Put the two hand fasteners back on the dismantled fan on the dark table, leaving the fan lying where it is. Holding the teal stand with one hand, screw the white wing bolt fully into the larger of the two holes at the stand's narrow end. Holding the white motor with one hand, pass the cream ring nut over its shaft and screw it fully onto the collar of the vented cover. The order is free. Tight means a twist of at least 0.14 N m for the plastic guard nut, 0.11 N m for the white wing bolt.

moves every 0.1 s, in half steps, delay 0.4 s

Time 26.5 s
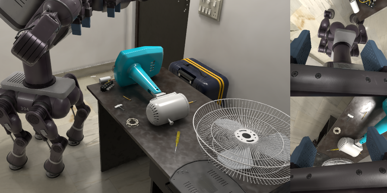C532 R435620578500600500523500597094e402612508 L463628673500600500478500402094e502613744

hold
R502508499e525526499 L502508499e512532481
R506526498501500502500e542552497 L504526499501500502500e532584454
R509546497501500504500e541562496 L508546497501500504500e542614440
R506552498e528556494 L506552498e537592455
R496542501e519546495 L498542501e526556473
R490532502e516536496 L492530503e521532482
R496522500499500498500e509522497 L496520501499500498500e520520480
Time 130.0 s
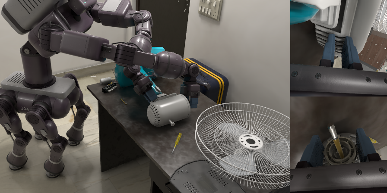C532 R564712572503588452545456422060e484644571 L521700568562562451531424443016e503635668

R497502497468502482500
R497502499479502489500
hold
hold
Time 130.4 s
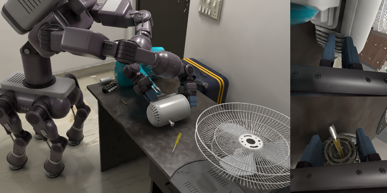C532 R565711571515570430536430438060e485641573 L521700568562562451531424443016e503635668

R496506501500502500514 L504502499500500500512
hold
hold
hold
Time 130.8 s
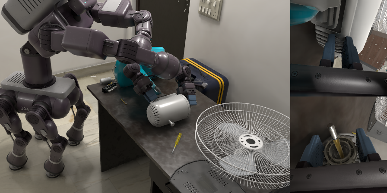C532 R565711570518562424532423445060e486642575 L521700568562562451531424443016e503635668

R500496500503500501500
R500492504517498505500 L499504498
R498490507529496510500 L503506497500500500497
R495488510536498517500
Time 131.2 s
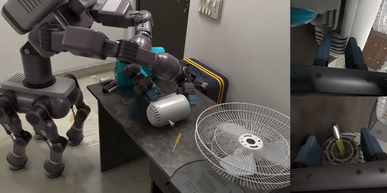C532 R564712571517562424532423445074e486642575 L521700568562562451531424443028e503635668

R494486513537498520497 L504506499502500499496
R495486510535498521500
R497488503532500518500
R505506490521500511500
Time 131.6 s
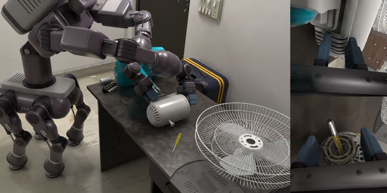C532 R564710572515573433536433435074e485640572 L521700568562562451531424443028e503636668

R513526476508500505496
R514540476
R512540481500500500497 L504508499501500502497
R501532497 Le496496495
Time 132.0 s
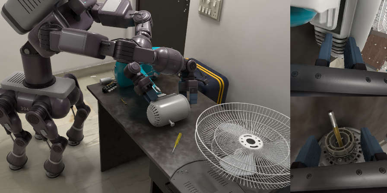C532 R563707573504588453544456422071e483638568 L521700567562561451531424443025e503636668

R492518514 L502506499503500501496
R487494522
R487472522
R487464522 L504508499500500500497
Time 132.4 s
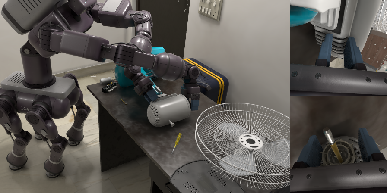C532 R565715569503589455545458421067e484645570 L521700567562561451531424443025e503635668

R488460519498502501500 L504508500
R498470505
R510484486
R514508476
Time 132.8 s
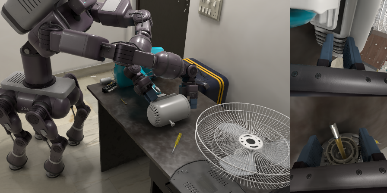C532 R563712572504589454545458421069e484643569 L521700567561562451531424443020e503635667

R513530478
R513544476 L504508500503498501497
R510542481
R501532497
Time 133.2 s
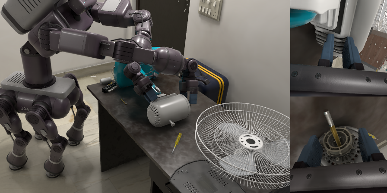C532 R563706572503589454545457421068e483639568 L521700567562562451531424443019e503635667

R490520514
R487494522
R487472522501500502500
R486464524
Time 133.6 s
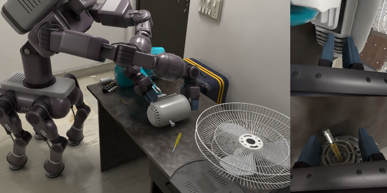C532 R565715569502589454544458421067e484646570 L521700567562562451531424443017e503635667

R489462521
R500472504
R508486486
R513508476
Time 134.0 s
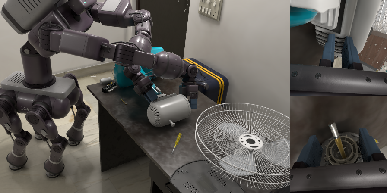C532 R563712572503588453545457422069e484643569 L521700567562562452531424443017e503635667

R513530478
R514544480 L504508500500500500497
R510544481
R501532497498500501500
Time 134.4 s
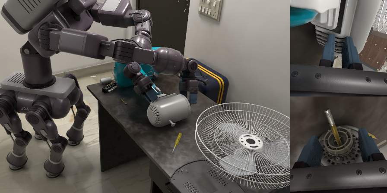C532 R563707572502589454545458421068e483639567 L521700567562562452531424443017e503635667

R490518514
R487494524 L503508501
R487474522
R486464524e500462487 L504508499
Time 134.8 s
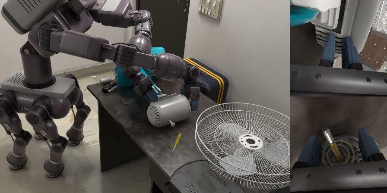C532 R564715569502589454545458421067e484646571 L521700567562561451531424443016e503635667

R487462522
R495474510
R503488497501502502500
hold
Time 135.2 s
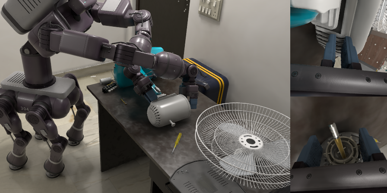C532 R563712572502588453545457422069e484643569 L521700567562561451531424443014e503635667

hold
hold
R510516486500496500500
R518530474502492499500 L504506500
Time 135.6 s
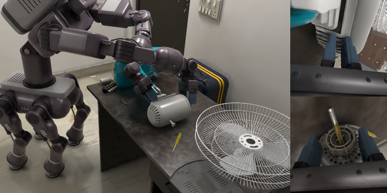C532 R562707573501588453545458421067e484638568 L521700567562561451531424443014e503635667

R518542472
R513540478
R501530497
R490518514
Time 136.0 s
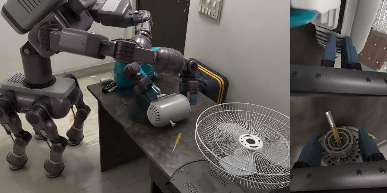C532 R563709571502589454547458422068e484641569 L521700567562561451531424443014e503635667

R487494522498500501500
R486474520 L502504499
R484464521
R485460518
